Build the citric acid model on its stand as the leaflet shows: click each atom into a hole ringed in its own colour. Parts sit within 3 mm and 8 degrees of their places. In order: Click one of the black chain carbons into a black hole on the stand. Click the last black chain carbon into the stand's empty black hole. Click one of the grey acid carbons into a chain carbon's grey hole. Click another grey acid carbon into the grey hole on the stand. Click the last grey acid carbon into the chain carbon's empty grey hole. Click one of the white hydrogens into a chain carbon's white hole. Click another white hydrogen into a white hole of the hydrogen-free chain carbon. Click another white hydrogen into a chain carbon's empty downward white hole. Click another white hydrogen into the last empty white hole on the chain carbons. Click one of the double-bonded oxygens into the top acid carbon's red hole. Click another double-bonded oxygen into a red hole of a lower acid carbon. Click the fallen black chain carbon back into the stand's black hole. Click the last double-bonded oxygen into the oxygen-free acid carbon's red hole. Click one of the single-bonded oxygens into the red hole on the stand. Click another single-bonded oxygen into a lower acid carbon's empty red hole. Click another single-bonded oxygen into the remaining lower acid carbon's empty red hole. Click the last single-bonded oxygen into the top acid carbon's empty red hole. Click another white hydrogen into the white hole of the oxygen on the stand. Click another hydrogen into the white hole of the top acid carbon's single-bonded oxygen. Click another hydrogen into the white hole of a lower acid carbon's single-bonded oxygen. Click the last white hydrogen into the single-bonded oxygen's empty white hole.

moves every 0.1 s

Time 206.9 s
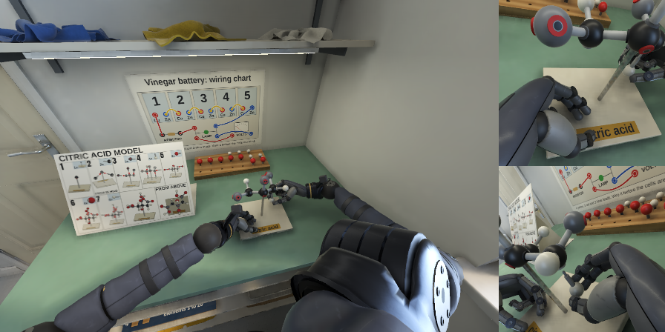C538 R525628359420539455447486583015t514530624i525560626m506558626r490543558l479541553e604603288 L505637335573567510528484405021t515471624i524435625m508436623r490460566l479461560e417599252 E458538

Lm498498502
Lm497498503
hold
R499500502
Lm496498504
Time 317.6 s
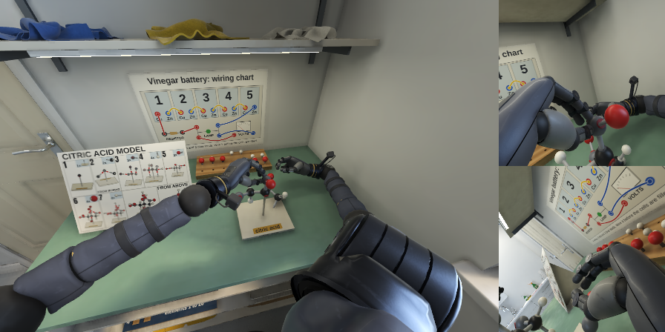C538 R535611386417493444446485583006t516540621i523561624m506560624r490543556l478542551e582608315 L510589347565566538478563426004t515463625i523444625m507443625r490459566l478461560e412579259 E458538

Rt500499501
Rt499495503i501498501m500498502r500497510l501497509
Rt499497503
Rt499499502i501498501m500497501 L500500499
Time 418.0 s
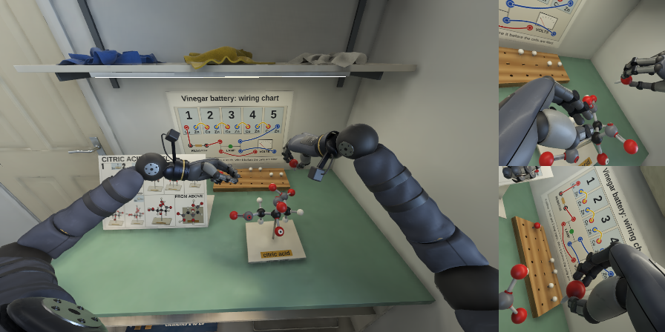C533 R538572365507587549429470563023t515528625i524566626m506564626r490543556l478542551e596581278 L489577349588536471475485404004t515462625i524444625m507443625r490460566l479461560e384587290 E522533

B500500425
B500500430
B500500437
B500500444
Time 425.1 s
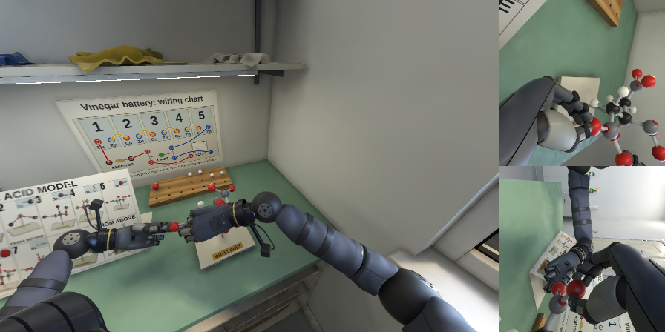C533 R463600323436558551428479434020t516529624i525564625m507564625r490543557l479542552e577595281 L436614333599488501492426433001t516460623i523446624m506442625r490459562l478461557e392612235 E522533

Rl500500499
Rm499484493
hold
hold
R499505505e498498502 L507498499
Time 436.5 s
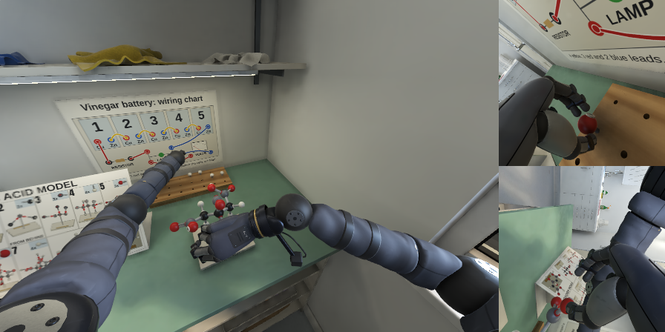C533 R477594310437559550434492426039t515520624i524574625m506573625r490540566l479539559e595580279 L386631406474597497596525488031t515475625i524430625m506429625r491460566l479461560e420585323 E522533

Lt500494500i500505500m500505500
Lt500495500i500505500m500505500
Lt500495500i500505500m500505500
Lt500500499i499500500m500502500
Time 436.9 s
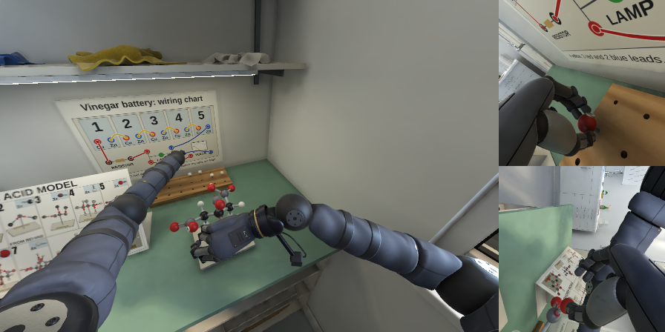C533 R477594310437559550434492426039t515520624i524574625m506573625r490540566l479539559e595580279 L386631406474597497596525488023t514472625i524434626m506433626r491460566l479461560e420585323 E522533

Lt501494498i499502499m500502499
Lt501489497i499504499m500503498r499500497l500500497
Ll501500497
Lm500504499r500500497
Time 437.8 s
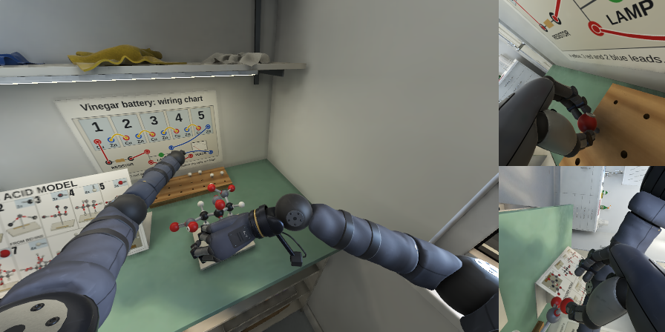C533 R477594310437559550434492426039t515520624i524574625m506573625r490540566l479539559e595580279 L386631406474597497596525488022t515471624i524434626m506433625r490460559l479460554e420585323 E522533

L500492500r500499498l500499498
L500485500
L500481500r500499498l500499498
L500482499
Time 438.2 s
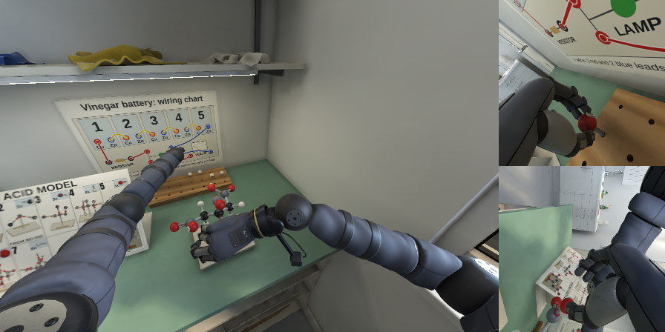C533 R477594310437559550434492426039t515520624i524574625m506573625r490540566l479539559e595580279 L386626406474597497596525488022t515471624i524434626m506433625r490459557l479459552e419584323 E522533

L501489500
L500496500r499499499l500499500
hold
hold
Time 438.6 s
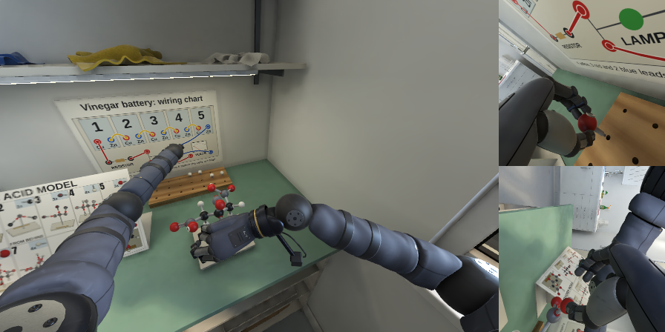C533 R477594310437559550434492426039t515520624i524574625m506573625r490540566l479539559e595580279 L386623406474597497596525488022t515471624i524434626m506433625r490458556l478458551e418583323 E522533

R504503503496503499500t500503500i500497500m500496500 L505493501499506499500
R508506506490506499500t500504500i500496500m500495500 L510486502498512497500
R513509510484509499500t500504500m500495500 L516482502498518495500e477497489
R517513513480512499500t500504500i500496500m500495500 L522482501497522493500
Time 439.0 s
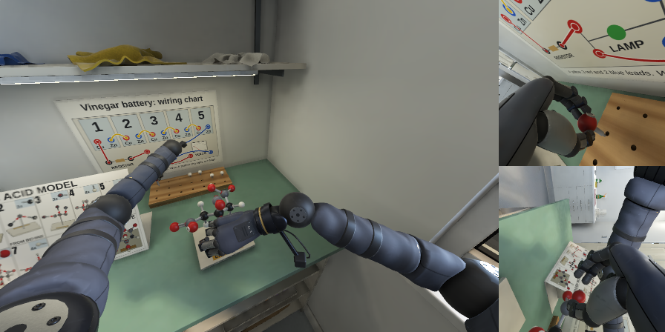C533 R481598313443568545426480436030t515524624i524570625m506568625r490540566l479539559e596581278 L391618407479598499593520468022t515471624i524434626m506433625r490458556l478458551e412583320 E522533

R520515515477514499500i500496500m500497500 L526482499497526491500
R521517516475516499500t500503500 L528482497498528490500
R521517517474516499500i499500500m500498500e509498495 L529481494499529489500
R520517517474516499500t501513497i499495499m500493498r500501498l500500499 L529482492499529488500
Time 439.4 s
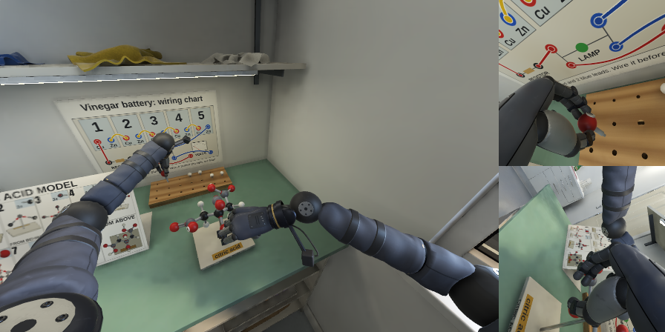C533 R490606319452583528414462465024t516527624i523567625m506565625r490540566l479539559e599581276 L404610405494600502573506432022t515471624i524434626m506433625r490458556l478458551e401581313 E522533

R519517518475517499500t500504499i500499500m500498499r500501500l500500501 L529482490499529488500
R518519518475517499500t501515495i499492498m499493497r500500498l500500499 L530482489499529488500
R517519518475517499500t499494502i501501501m500504501r500500501l500500501 L531481487499529487500
R516519518475518500500 L532481486499528486500
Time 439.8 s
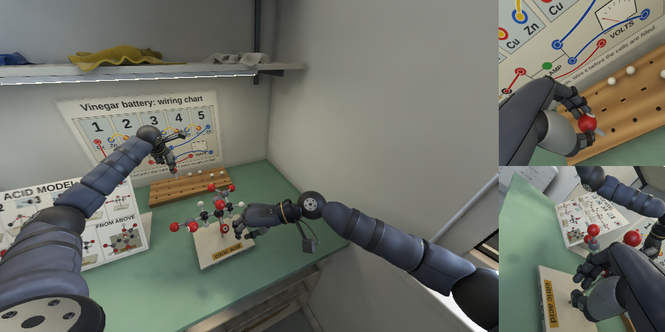C533 R498614326458591506410458504013t516535623i523563625m506562624r490540565l479539559e601582275 L418602400512599499538495408022t515471624i524434626m506433625r490458556l478458551e393579307 E522533

R513520519476519500500 L532481485500528486500e489493491
R511520520477519500500e497497503 L533482484500528485500e492494493
R509520520477519500500t500499500e495497504 L533482483500527484500
R508520521477519501500e493499505 L532482483500526484500
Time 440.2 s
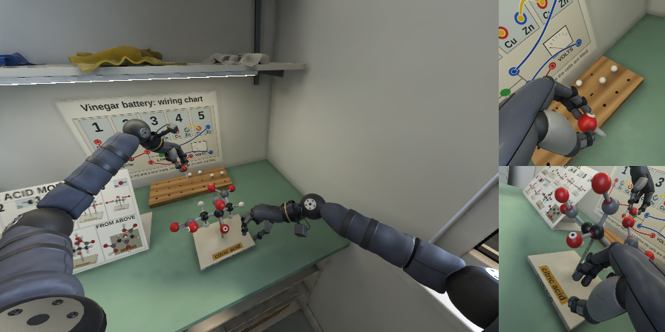C533 R503623334456589485417466544022t515528624i524565625m506565625r490541566l478539560e599582276 L433594392530595491496491400022t515471624i524434626m506433625r490458556l478458551e390577304 E522533

R505519522477520501500 L532482483501526483500
R502517523478520501500 L533482482501526482500
R496515525478520501500 L532483481501526482500
R491514526478520501500 L532484481501526482500
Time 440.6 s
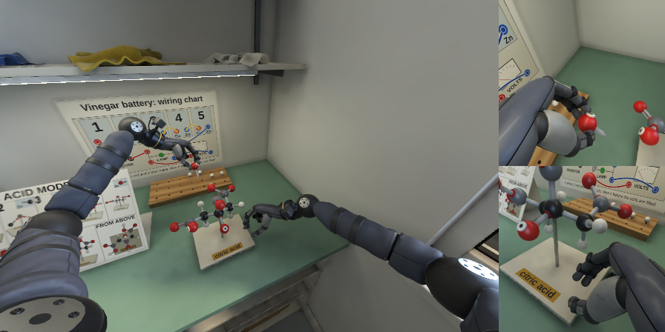C533 R502630344448580470435486575022t515528624i524565625m506565625r490541566l478539560e593582279 L447586384547585477457499410022t515471624i524434626m506433625r490458556l478458551e392580305 E522533

R485510526479519500500 L531485481501525481500
R482508523481518499500 L530487481501524481500
R481505519484515499500 L528490480501524481500t502492498m500504498r500499500
R482504514486512499500 L527494479501524481500
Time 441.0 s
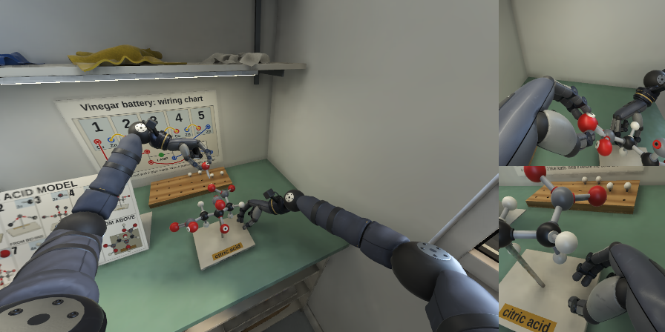C533 R495633352441572464454507588022t515528624i524565625m506565625r490541566l478539560e581580285 L459581376557573462432515428022t515471624i524434626m506434625r490458556l478458551e400587310 E522533

R486505508490509498500 L524499480500524480500
R490507504493507498500 L519503481500522479500
R496510502e491507501 L511505484499519480500
R499512500e494514498 L503508486497516481500
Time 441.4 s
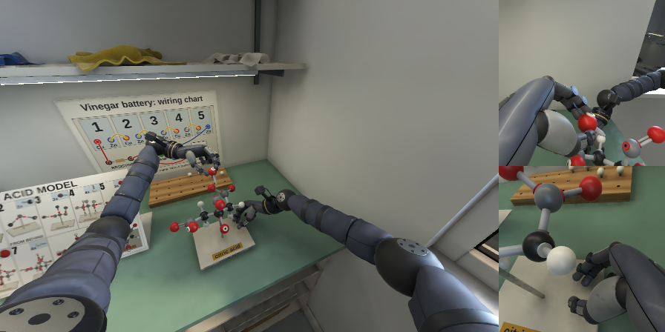C533 R490637355438568461463518591022t515528624i524565625m506565625r490541566l478539560e574580287 L467581366561553440420541455022t515471625i524434626m507434625r490457556l478458551e411595313 E522533

R500512498500500500500e497514496 L498509488496512483500
R500512497 L497509490497508487500
R501514495 L499509490498505492500
R502517494m499502502 L502508490
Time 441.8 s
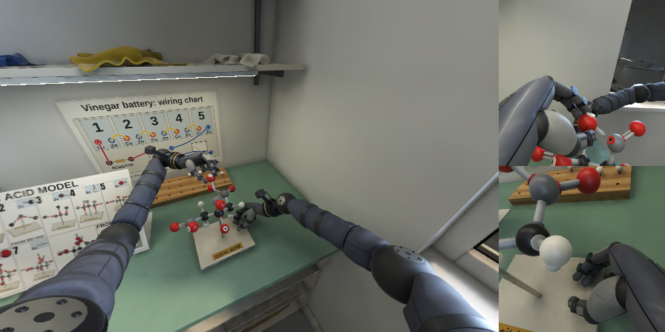C533 R490639355437568463464516592021t515528624i524565625m508564622r490541566l478539560e573584287 L467585361562540432424553462022t515471625i524434626m507434625r490457556l478458551e415601313 E522533

R502517494m499503503 L503505494
Rm499503504 L501502499500500500500
Rm499504505
hold
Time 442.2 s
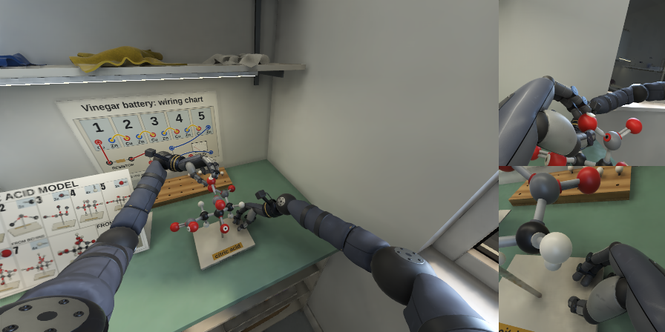C533 R490639356437568464464515592021t515528624i524565625m508563623r490541566l478539560e573585287 L467586360562540432424553462022t515471625i524434626m507434625r490457556l478458551e415603311 E522533

Rm498505506
hold
Rm497506506 L501500503
L501501504
Rm496507506
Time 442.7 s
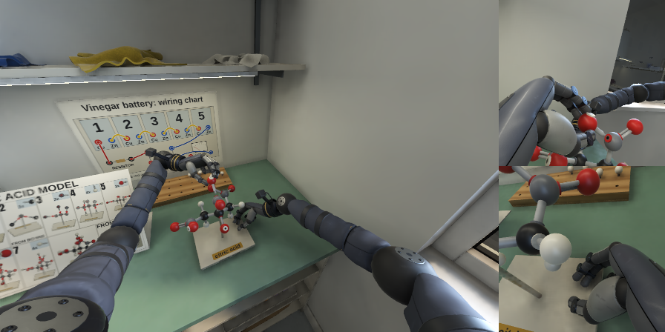C533 R490639356436568464464515592021t515528624i524565625m507563624r490541566l478539560e573585287 L468586361562540432424553462022t515471625i524434626m507434625r490457556l478458551e415602312 E522533

hold
Rm496508506
Rm496509506
L500501502499501499500
Rm496510505 L500502502499502498500t500492498
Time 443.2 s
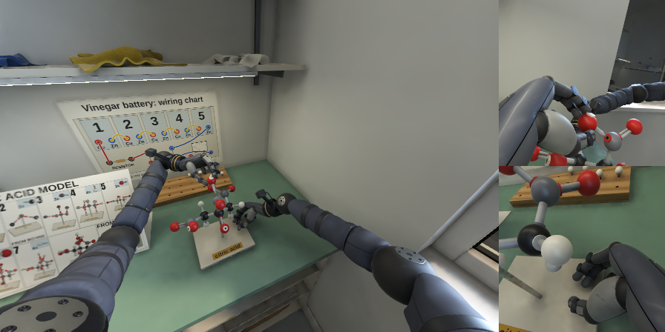C533 R490638356436568464464515592021t515528624i524565625m506563625r490541566l478539560e573585287 L467585361561539431424554463022t515471625i524434626m507434625r490457556l478458551e415603312 E522533

L501503501500503497500
Rm496511505 L501503501500504497500
Rm496512505 L501503501500503498500
L501503500
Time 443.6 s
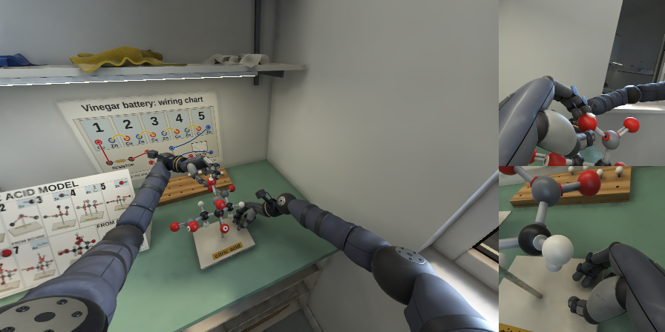C533 R490638356436568464464515592021t515528624i524565625m506563624r490541566l478539560e573585287 L468586360560537429425556466022t515471624i524434626m507434625r490457556l478458551e417603313 E522533

Rm497512506 L502503499
Rm497513506 L502503499
L501503499
L501504499
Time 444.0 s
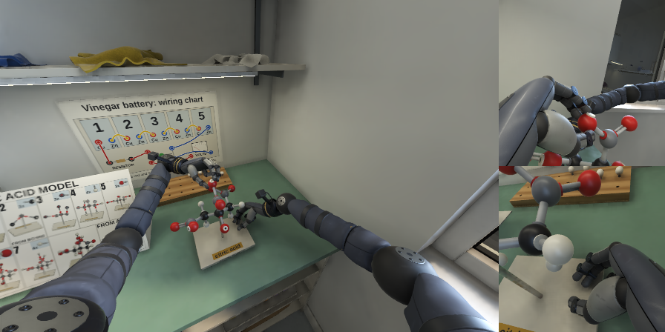C533 R490638356436568464464515592021t515528624i524565625m506564624r490541566l478539560e573585287 L468587358560537429425556466022t515471624i524434626m507434625r490457556l478458551e417604312 E522533

Rm497514506 L501503500
hold
Rm498515506
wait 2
Rm497515507
Rm497516507
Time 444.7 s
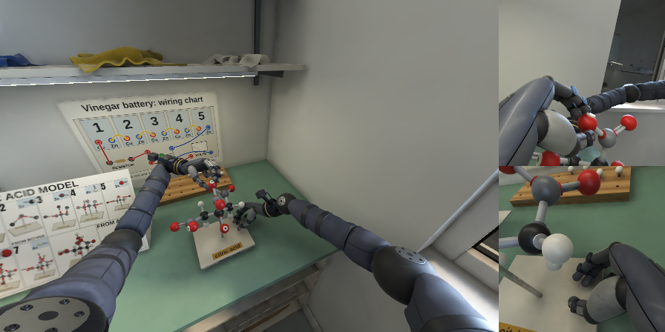C533 R490638356436568464464515592022t515528624i524565625m506564625r490541566l478539560e573585287 L469587358560537429425556466022t515471624i524434626m507434625r490457556l478458551e417605311 E522533

L499503504
hold
hold
hold
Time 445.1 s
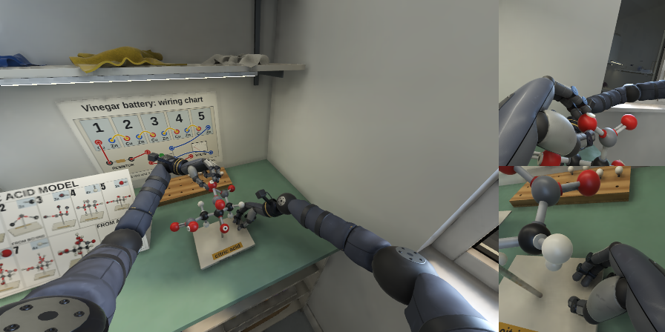C533 R490638356436568464464515592022t515528624i524565625m506564625r490541566l478539560e573585287 L468588358560537429425556466022t515471624i524434626m507434625r490457556l478458551e417605311 E522533

Rm497517506 L502503500500500501500t502484495i498509497m499507498r500500501l501501501
L503504498500500503500t503473490i498514495m499512496
L502504499t504469487i497516494m499514494
Rm497518506 Lt504470488i497517494r500500499l500500499
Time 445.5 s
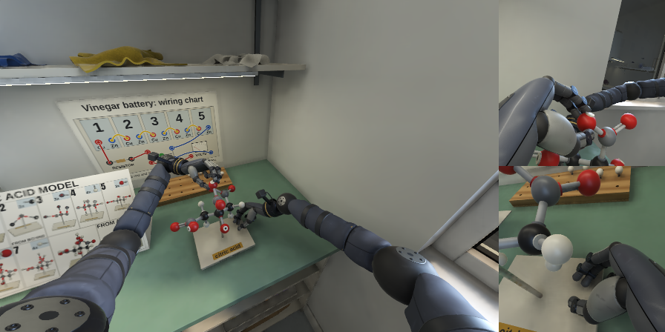C533 R491638356437568464464515592021t515528624i524565625m506564625r490541566l478539560e574585287 L469588357559539429423555466020t514469624i524434625m506434625r490457557l479459552e416605311 E522533

Lm500515494
Li498517494
L503505499
R503519496m497519506 L504506497499500502500
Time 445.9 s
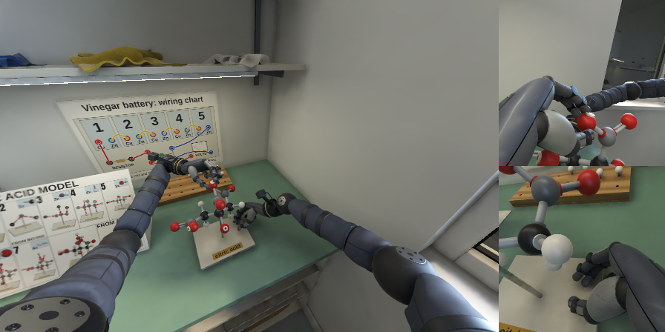C533 R491638356437568464464515592021t515528624i524565625m506564625r490541566l478539560e574585287 L469588357559539429423554466020t514469624i524434625m507434625r490457556l478459551e416605310 E522533

R504519497 L504507495498499503500
R505519497 L505508494
Lt505470487i497515495
Rm496520507 L506507496
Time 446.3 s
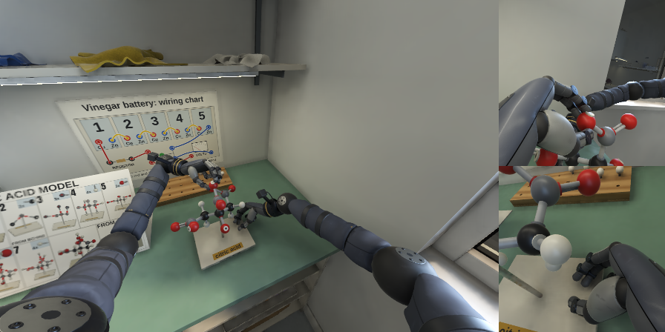C533 R491638356437568463463515592021t515528624i524565625m507564624r490541566l478539560e574585287 L469588357560539430423553464020t514468623i524434625m507433625r490457556l478459551e415605309 E522533

hold
Rm496521506
R504519496 L504505499
R503519496 L502503501
R502519495 L501501503500501501500
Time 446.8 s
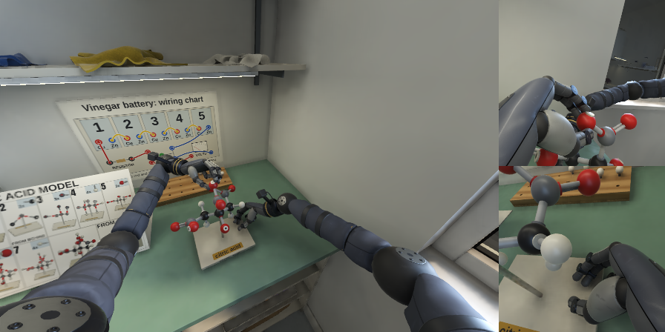C533 R491638356437568463463515592022t515528624i524565625m507565625r490541566l478539560e574585287 L469588357559539430423553464020t514468623i524433625m507433625r490457556l478459551e415605310 E522533

R500519496 L499500505
R500519496m495520506 L499500505
hold
Rm495519506
hold
Rm496519506 Lt504476491i499511497m499511496
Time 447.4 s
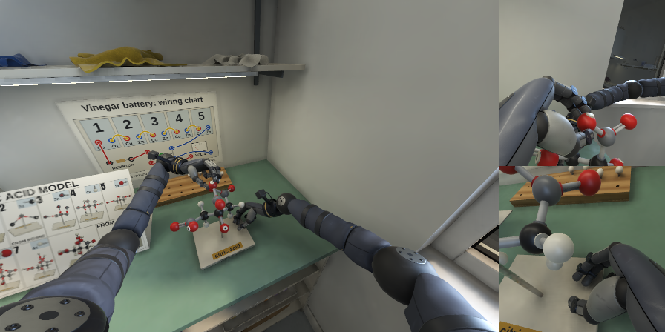C533 R490638356437568464463515592022t515528624i524565625m506566625r490541566l478539560e573585287 L469588358558540429422552465020t513469624i524434625m506434625r490457556l478459551e415604311 E522533

L499501504t501492498i500504499m500504499
L499502504t500501500i500499500m500499500
Lt500502500i499498500m500498500
Rm497518506 Lt500502500i499497500m500497500
Lt500503500i500496500m500496500
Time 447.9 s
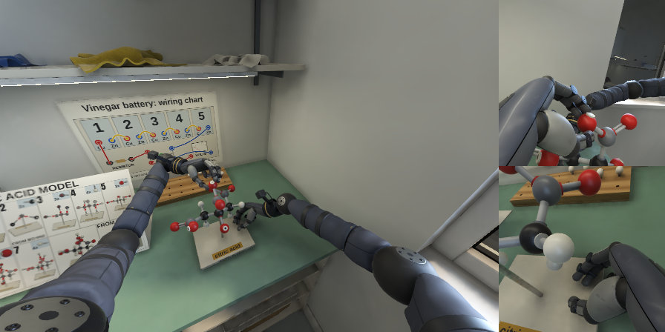C533 R490638356437568464463515592022t515528624i524565625m506565625r490541566l478539560e573585287 L468588358559540429422552465025t513472624i524432625m506431625r490457556l478459551e415604311 E522533

Lt501509500i500493500m500494500r500500503l500500503
Lt501508500i500496500m500497500r500501504l500501503
L500502503t501505500r500502507l501502506
L497500507r500501504
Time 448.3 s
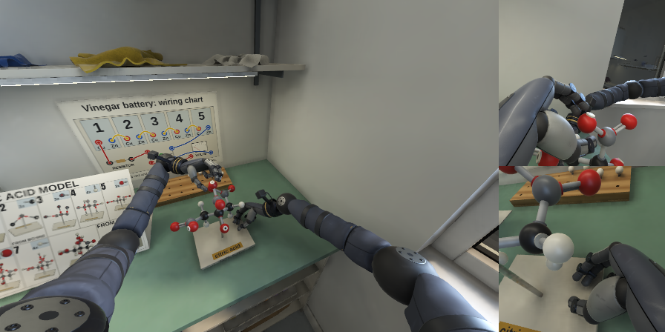C533 R490638356437568464464515592022t515528624i524565625m506565625r490541566l478539560e573585287 L469588358559540429422552465038t514479624i524427625m506427625r490459560l478460555e415604311 E522533

L491497513t501500500r500499503l500500503
L490494518501499502500r500500502l500500502
Rm497517507 L495494519503496505500r500501503
L501496522505492510500t500497500i500501500m500501500l501501502
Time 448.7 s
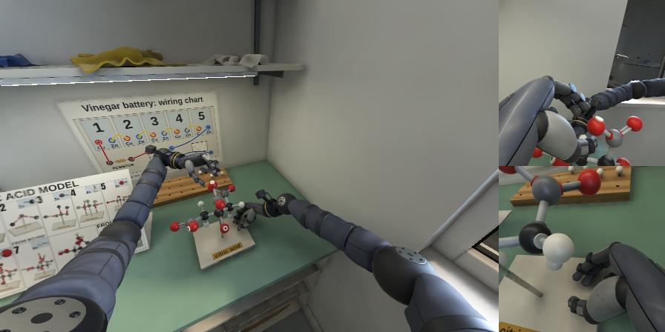C533 R490638356437568464464515592022t515528624i524565625m506565624r490541566l478539560e573585287 L466585362559542431422551465038t515480624i524427625m506427625r490459564l478460558e416599315 E522533

L505498526508488515500t501487498i500506499m500506498r500500499l501500500
L505502530510486518500t500496500i500502500m500502500r500500501l500500501
Rm497518506 L499508533511484520500t501486497i499507499m500508498r500500498l500500498
L491514536511482521500t500506501i500499501m500499501r500500501l500500501
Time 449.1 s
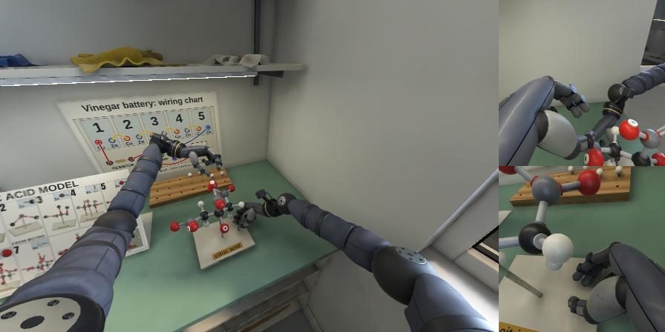C533 R490638356437568464464515592022t515528624i524565625m506565625r490541566l478539560e573585287 L467586375556566451419535454025t515471623i523431625m506431624r490460565l478461559e413592318 E522533

L483517539511482521500m500498501
L478520540511482521500
L475522541511482521500
L473524541511482521500e491489500
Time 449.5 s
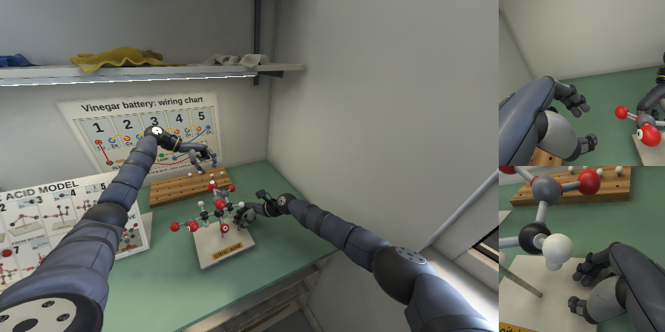C533 R490638356437568464464515592022t515528624i524565625m506565625r490541566l478539560e573585287 L458594392541588477425519437032t515477624i524430626m506429625r490460566l479461560e409586318 E522533

L471524542511482521500e493490500
Rm497519506 L470525542511483521500
L470526541512483521500
L470527541512484521500
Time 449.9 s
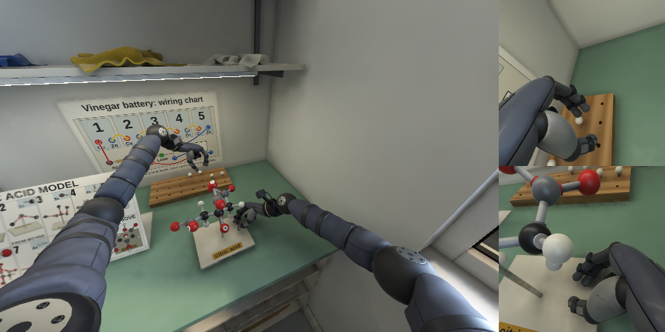C533 R490638356437568464464515592022t515528624i524565625m506565625r490541566l478539560e573585287 L445603408518598497437510423033t515477624i524430626m506429625r490459566l479461560e408583319 E522533

L469527540512484521500
L471527538512485520500
L473527534512487519500
L476525529511489517500
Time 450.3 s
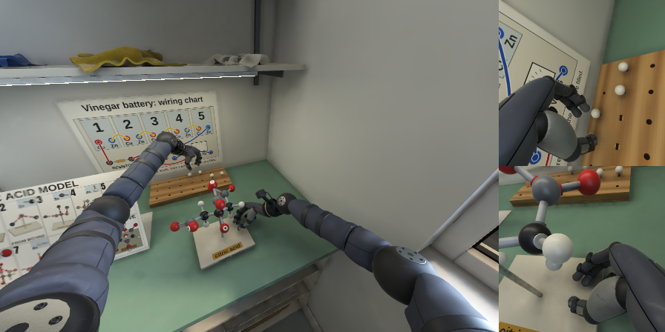C533 R490638356437568464464515592022t515528624i524565625m506565625r490541566l478539560e573585287 L431613424487598516453508412033t515477624i524430626m506429625r490459566l479461560e412583321 E522533

L480524524509491514500
L485522518507493511500
L490520513505496508500
L494516508503498505500
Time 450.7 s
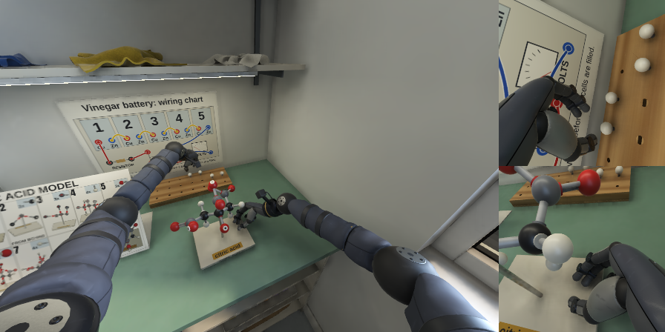C533 R490638356437568464464515592022t515528624i524565625m506565625r490541566l478539560e573585287 L422621433466591525462511408033t515477624i524430626m506429625r490459566l479461560e415585322 E522533

L498510505
hold
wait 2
Rm497519506
hold
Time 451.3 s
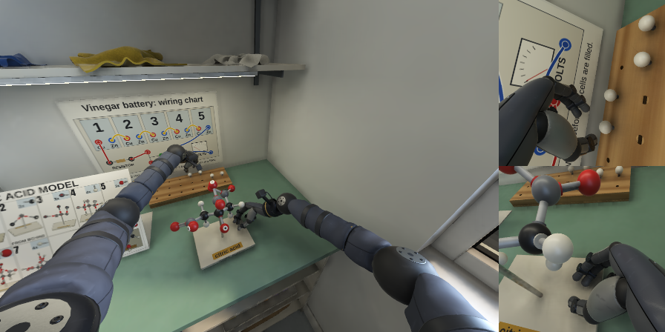C533 R490638356437568464464515592022t515528624i524565625m506565625r490541566l478539560e573585287 L421623434463589526463512408033t515477624i524430626m506429625r490459566l479461560e416586322 E522533

L500504503499499500500
L499505503
hold
hold
hold
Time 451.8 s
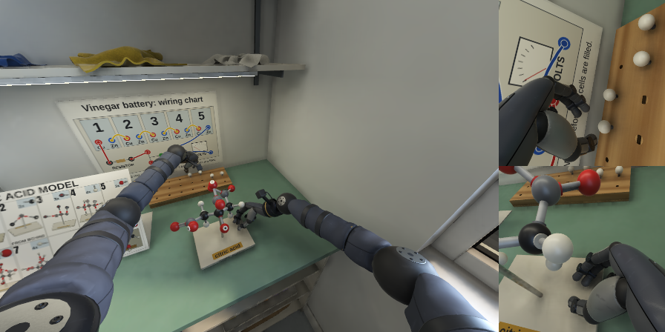C533 R490638356437568464464515592022t515528624i524565625m506565625r490541566l478539560e573585287 L421624434462589526463511408033t515477624i524430626m506429625r490459566l479461560e416586322 E522533

L499511504
L497520505500501501500
Rm496519506 L497522505
L496519505
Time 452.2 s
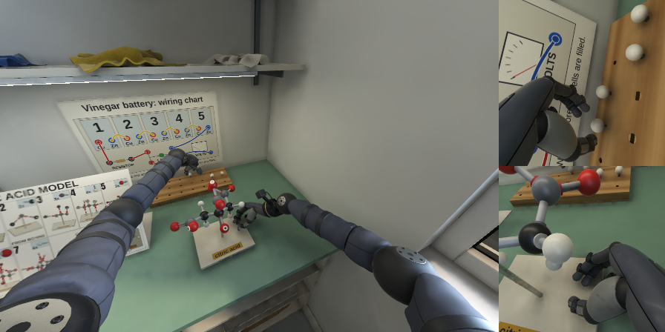C533 R490638356437568464464515592022t515528624i524565625m506565625r490541566l478539560e573585287 L420629435462589526463511408033t515477624i524430626m506429625r490459566l479461560e418587322 E522533

L497517505
L497515505
L498510504
hold
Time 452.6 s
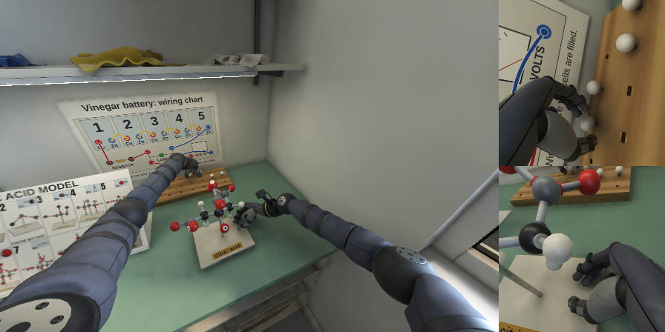C533 R490638356437568464464515592022t515528624i524565625m506565625r490541566l478539560e573585287 L419634435462589526463511408033t515477624i524430626m506429625r490459566l479461560e420588323 E522533

hold
Lt500496500i500505500m500504500
Lt500495500i500506500m500505500
Lt500495500i500506500m500505500
Lt500496500i500506500m500505500
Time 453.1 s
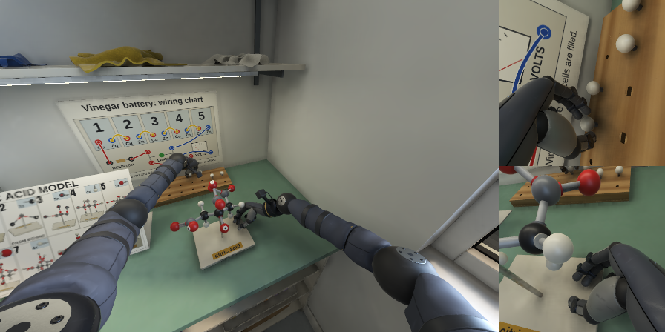C533 R490638356437568464464515592022t515528624i524565625m506565625r490541566l478539560e573585287 L419634435462589526463511408023t515473624i524435626m506434625r490459566l479461560e420588323 E522533

Lt500496500i500506500m500505500
Li500506500m500505500
Lt499496500i500506500m500505500
Lt500501500i500501499m500505500
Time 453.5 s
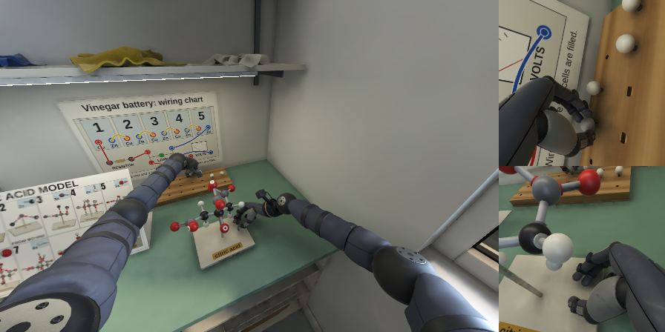C533 R490638356437568464464515592022t515528624i524565625m506565625r490541566l478539560e573585287 L419634435462589526463511408016t515470624i524440626m506439626r490459566l479461560e420588323 E522533

Lt500499500i500503499m500501500
Lt501494498i499505498m500502498r500500499l500500499
Lt501491498r500500497l501500497
Li499504499
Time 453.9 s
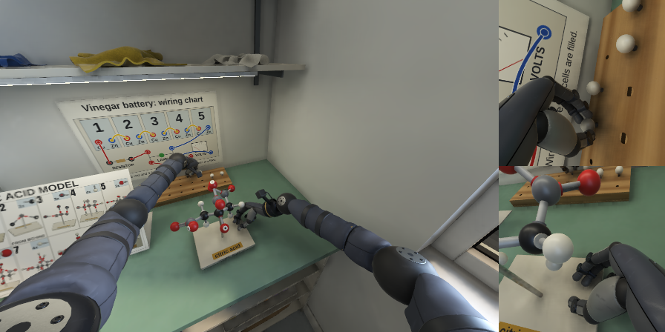C533 R490638356437568464464515592022t515528624i524565625m506565625r490541566l478539560e573585287 L419634435462589526463511408014t515470624i524442626m506441625r490459565l478461559e420588323 E522533

Lr500500497l501500497
Li499505499r500500497l500500498
Lm500503499l500500498
L500502502r500500497l500499498
